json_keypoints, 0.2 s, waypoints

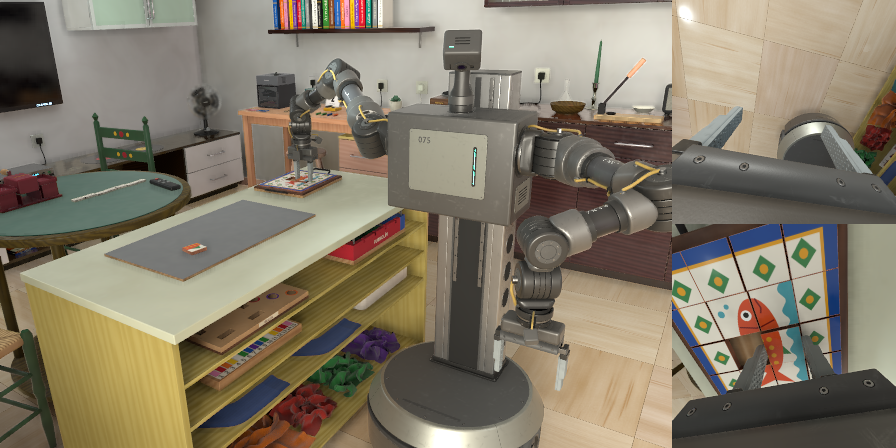R -222 -749 777, 0 0 -100, -5 100 0, 49. L 480 344 686, 0 0 -100, 0 -100 0, 110. Base. Camera 1494 593 1375, -77 -54 -34, -56 83 -3
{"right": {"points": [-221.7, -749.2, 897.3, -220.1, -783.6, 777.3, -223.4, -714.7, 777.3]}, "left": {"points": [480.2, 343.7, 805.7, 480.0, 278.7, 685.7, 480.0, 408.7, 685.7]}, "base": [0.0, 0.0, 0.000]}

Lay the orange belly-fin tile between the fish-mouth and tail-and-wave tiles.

{"right": {"points": [-222.3, -747.4, 895.9, -220.9, -776.9, 775.9, -223.7, -718.0, 775.9]}, "left": {"points": [480.3, 343.9, 805.4, 480.2, 278.9, 685.5, 480.2, 408.9, 685.4]}}
